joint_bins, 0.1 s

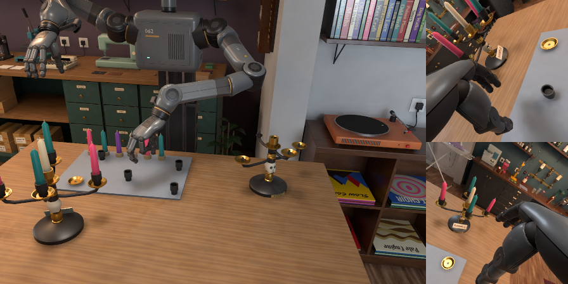R joints 47 118 -45 139 74 -41 66, 522 -299 1254, 15 13 -98, 99 -8 14, 96, tips 17 -13 122, 29 106 123, 6 107 125, -18 107 121. L joints 50 46 -65 104 44 -52 34, 595 27 1008, 1 -2 -100, -79 62 -2, 62, tips 17 -7 124, 27 -86 125, 6 -86 125, -13 -40 67. Torso joints 794. Camera 1568 350 1557, -89 -8 -44, -11 99 3

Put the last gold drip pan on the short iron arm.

128 128 128 128 128 128 128 255 128 128 128 128 128 128 128 128 128 128 128 128 133 114 125 117 126 126 129 165 128 128 128 128 128 128 128 128 128 128 128 128 128
